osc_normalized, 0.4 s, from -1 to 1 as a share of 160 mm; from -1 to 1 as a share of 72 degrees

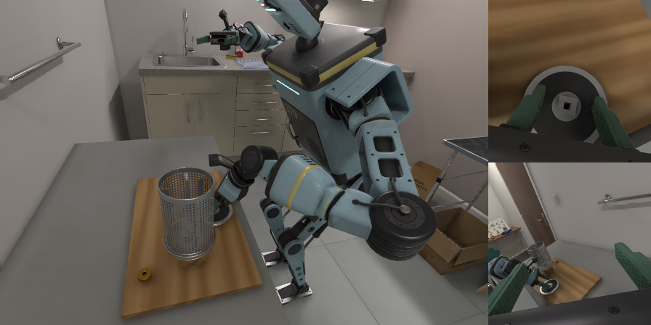R 372 -272 422, 65 76 -7, 75 -65 -9, 110. L 467 216 57, 50 -30 -81, -52 -85 0, 60. Base. Camera 570 761 533, -28 -81 -52, -95 29 7

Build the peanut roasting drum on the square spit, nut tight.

[0.000, 0.000, 0.000, 0.000, 0.000, 0.000, -1.00, 0.001, -0.003, -0.062, 0.000, -0.002, 0.007, 0.74, 0.000, 0.000, 0.000]
